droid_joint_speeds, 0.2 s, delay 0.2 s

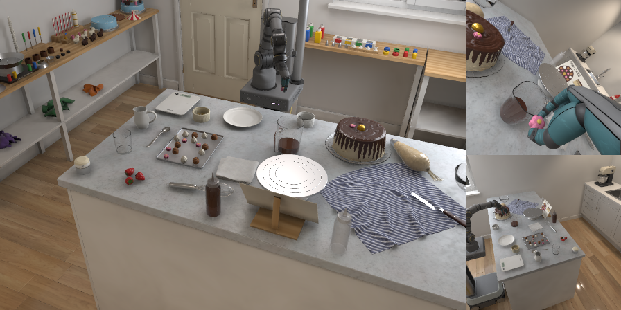R joints -49 10 -25 88 11 46 -11, 489 241 248, 0 0 -100, 85 52 0, 10, tips 13 23 104, 13 55 105, 6 37 55. Torso joints 576. Base. Camera 2299 744 1162, -76 -31 -57, -39 92 1

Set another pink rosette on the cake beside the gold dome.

[0.00, 0.00, 0.00, 0.00, -0.01, 0.00, 0.01, 1.00, 0.000, 0.000, 0.000, 0.000, 0.000, 0.000, 0.000, 0.000, 0.000, 0.000, -0.015, 0.102, 0.00]
